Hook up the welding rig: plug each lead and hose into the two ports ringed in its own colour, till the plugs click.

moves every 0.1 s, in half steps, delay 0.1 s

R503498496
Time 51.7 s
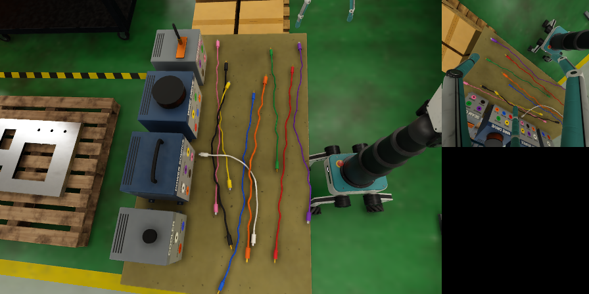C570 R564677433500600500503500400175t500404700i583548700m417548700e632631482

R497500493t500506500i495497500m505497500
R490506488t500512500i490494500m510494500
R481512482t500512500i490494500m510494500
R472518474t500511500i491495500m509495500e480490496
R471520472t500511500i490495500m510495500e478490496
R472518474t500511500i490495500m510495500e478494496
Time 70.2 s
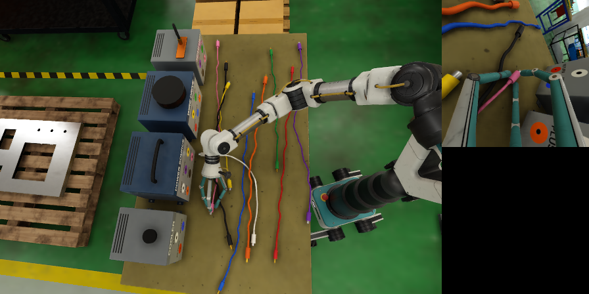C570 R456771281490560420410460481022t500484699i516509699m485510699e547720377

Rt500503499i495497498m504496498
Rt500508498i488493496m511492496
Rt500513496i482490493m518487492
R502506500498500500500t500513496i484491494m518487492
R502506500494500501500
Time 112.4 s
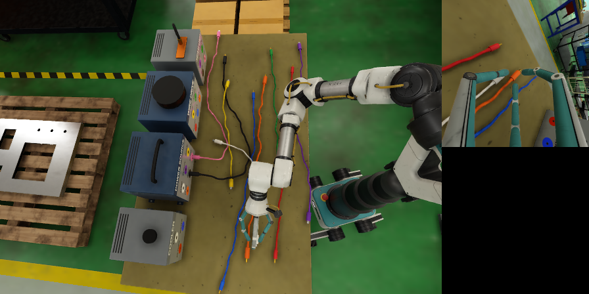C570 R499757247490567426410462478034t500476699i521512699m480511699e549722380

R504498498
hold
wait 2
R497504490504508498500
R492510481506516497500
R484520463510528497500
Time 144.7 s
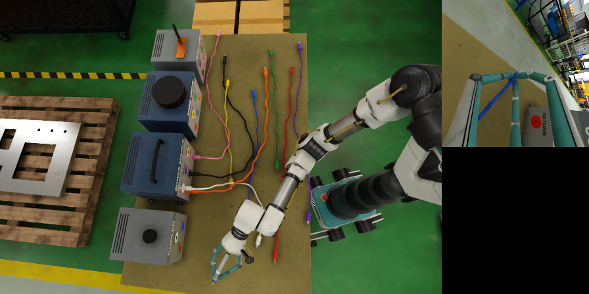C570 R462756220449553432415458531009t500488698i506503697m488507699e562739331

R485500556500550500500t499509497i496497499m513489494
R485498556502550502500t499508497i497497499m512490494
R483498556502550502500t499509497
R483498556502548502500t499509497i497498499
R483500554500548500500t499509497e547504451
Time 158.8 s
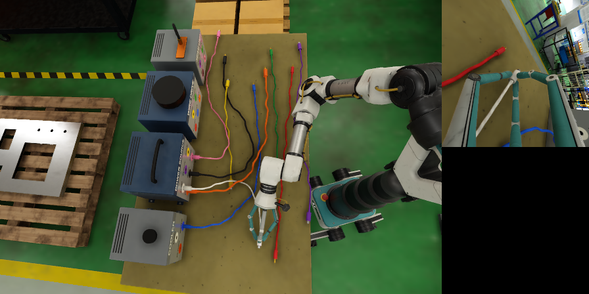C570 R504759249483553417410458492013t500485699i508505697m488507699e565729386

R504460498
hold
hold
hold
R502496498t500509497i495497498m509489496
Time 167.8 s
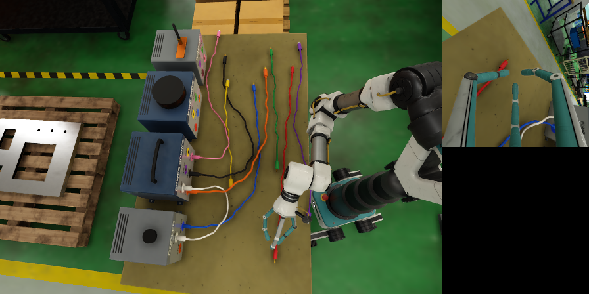C570 R521756246481566427408462490032t500477699i519511699m481511699e576740374

R552510497504472498500
hold
R516502498
hold
hold
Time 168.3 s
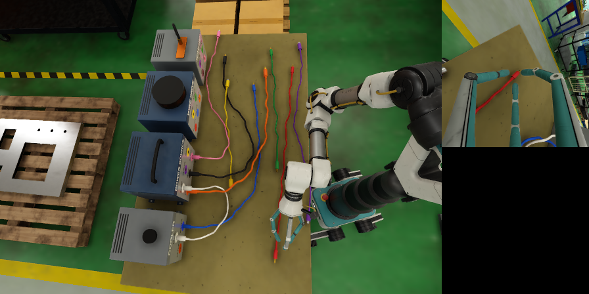C570 R527757246488567427409463481032t500477699i519511699m481511699e573738377

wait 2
R493508489494500501500
R484518478488500501500
R470532463480502504500
R463542453474502505500
R468546457476502504500
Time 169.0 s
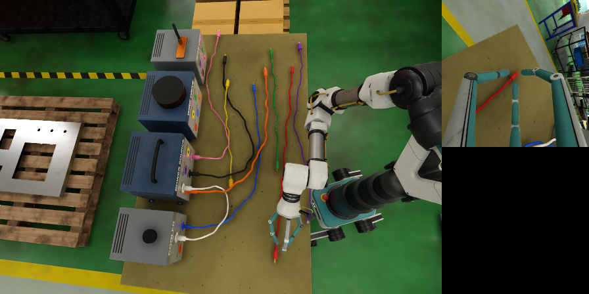C570 R524760242487561422410461484032t500477699i519511699m481511699e576739375

R475546466482502504500
R488542479
R497538488t500502500i498499500m502499500
R501530494t500508500i493496500m507496500
R502522498t500502500i497499500m502499500
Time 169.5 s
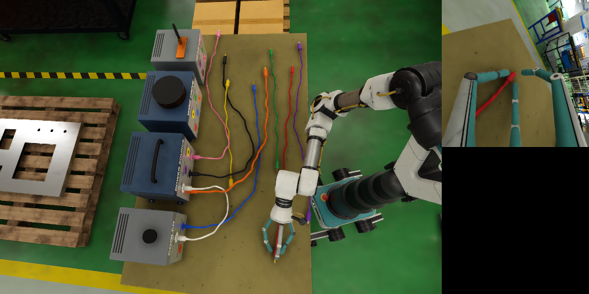C570 R519770236486553417410458488026t500480699i517510699m483510699e578741373

R502514498t500507498i491495497m508495497
R502510498t500503500i497499500m502499500
R502508500500500500500i497498501m502499501
R500506500t500498501i500500501m500499501
Rt500503499i493496497m508493497
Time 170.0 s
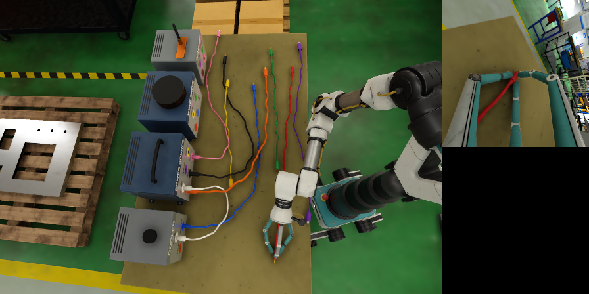C570 R519771236486553416410457489015t500487699i511507700m488509699e579741373

Rt500509496i486492493m514489493
R500502500t500510496i485492493m516488492
R500494500t500513496i487493495m517487493
R502480500m515487493
R502464500m514486493
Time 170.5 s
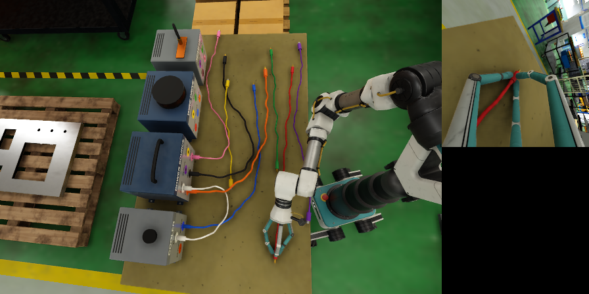C570 R519771236486553416410458489008t500488698i506503697m491508698e579741373

R502440498t500508498i495498499m509489496
R502424498
R502424498
R504436500m510489495
R504458500
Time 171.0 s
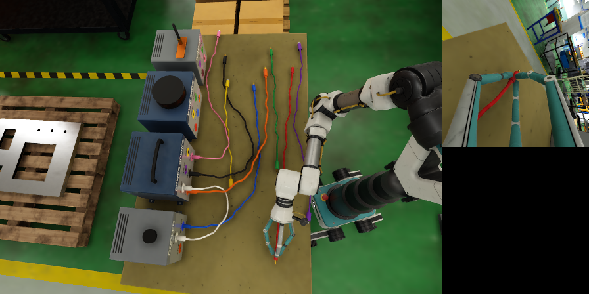C570 R519759236485553416410458489009t500487698i506503697m489507699e575740373

hold
R502492498
hold
Rm510488495
hold
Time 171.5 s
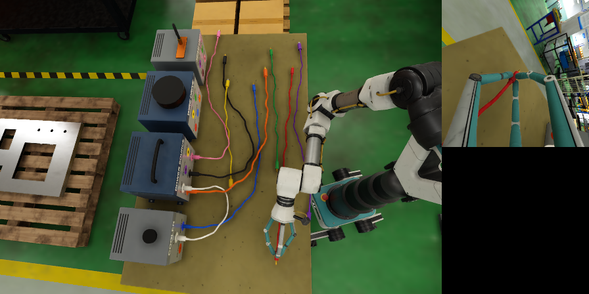C570 R519755236486553416410458489009t500487699i505503697m489507699e574740373

hold
Ri497499499
hold
hold
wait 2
R496498498500506500500i498499499m511488494
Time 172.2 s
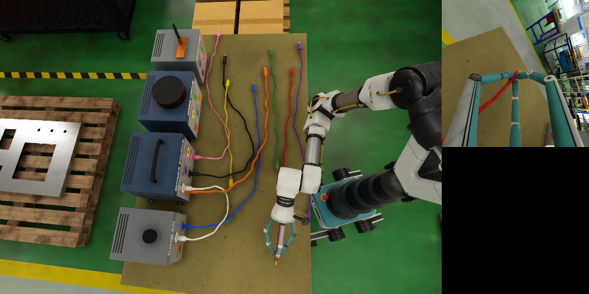C570 R519755236486553416410458489009t500487699i505503697m489506699e574740373

R486496499500512500500
R468494497500522500500
R452492499502532502500t500510496
R440490498502542502500
R435488496502546500500i498500500m511487494
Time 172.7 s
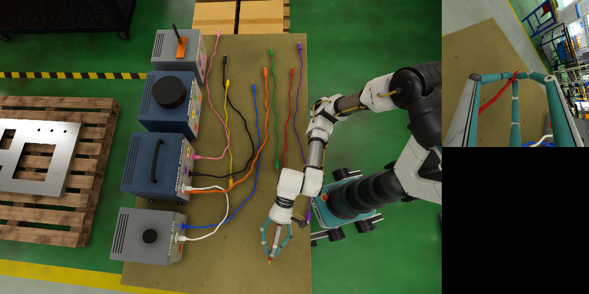C570 R511755236473553420410458503009t500487698i506503697m489506698e579744366

R431488497500550500500t499511497i498499500m512487494
R429488497500550500500t499512496i496498499m514485493
R429488497502550502500t499511496i498499499m513487493
R427488495502550500500t499512496i496498498m514486492
R427486495502550500500t499513495i494497497m516484491
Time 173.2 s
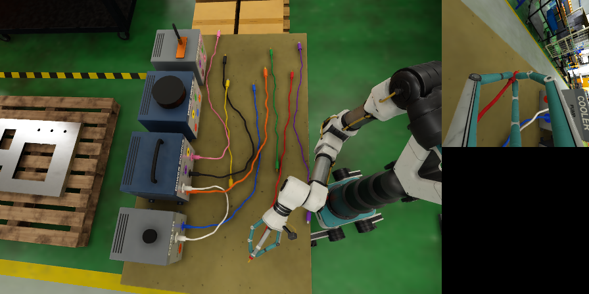C570 R495753237448554434415458533008t500487698i506503697m489506698e587749347

R427488493502550500500t499514495i493496497m517483491e518502394
R427486493502550502500t499514495e510496395
R427488493502550502500t499514495i494497498m516484491
R425488493502550500500t499512496i497498499m514485492
R425488493500550500500t499511496i499500500m513486493
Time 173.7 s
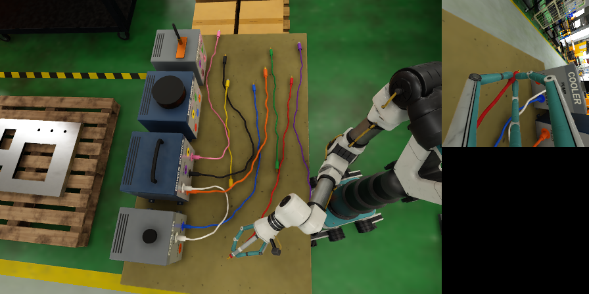C570 R478751237429555456431458559008t500487698i505503697m489506698e589748325

R427486491500550500500t499513496i497498500m515485492e473470406
R427490491500550500500t499511496i499499500m514485492e448466427
R425492491502550500500t499509497i500500501m513487493e430460441
R423502492502550500500t499509497e417456450
R423520492502548500500t499510497i499500500e415450452
